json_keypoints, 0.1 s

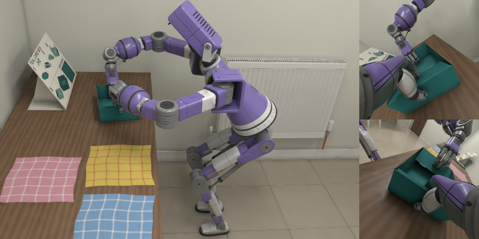R 586 -191 25, 0 -2 -100, -16 99 -2, 3, tips 15 38 123, 21 57 125, 4 57 123, -13 58 121. L 554 19 69, 2 -19 -98, -15 97 -19, 45, tips 16 -18 124, 21 -76 125, 4 -79 124, -13 -82 122. Base. Camera 471 1662 1051, -11 -84 -54, -99 10 6
{"right": {"points": [586.6, -188.4, 145.5, 588.3, -202.2, 25.7, 584.5, -179.0, 25.3], "thumb": [15.4, 38.4, 123.3], "index": [20.9, 56.7, 124.6], "middle": [4.4, 57.0, 123.4], "ring": [-13.1, 57.8, 121.4]}, "left": {"points": [551.2, 41.4, 187.0, 549.4, 50.4, 63.0, 559.0, -12.6, 75.3], "thumb": [15.9, -17.6, 123.9], "index": [20.7, -75.7, 124.9], "middle": [3.8, -79.1, 124.1], "ring": [-12.6, -81.6, 121.7]}, "base": [0.0, 0.0, 0.000]}

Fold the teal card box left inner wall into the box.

{"right": {"points": [586.7, -188.0, 142.6, 587.8, -200.0, 22.8, 584.5, -180.1, 22.4], "thumb": [14.9, 64.8, 111.1], "index": [19.6, 41.2, 117.6], "middle": [4.5, 47.5, 118.8], "ring": [-12.2, 55.4, 120.2]}, "left": {"points": [553.5, 28.7, 179.3, 552.4, 34.0, 57.9, 557.8, -3.7, 62.3], "thumb": [16.3, -34.7, 120.9], "index": [20.6, -66.3, 123.6], "middle": [3.8, -74.8, 123.5], "ring": [-12.6, -75.3, 121.7]}, "base": [0.0, -0.2, 0.000]}
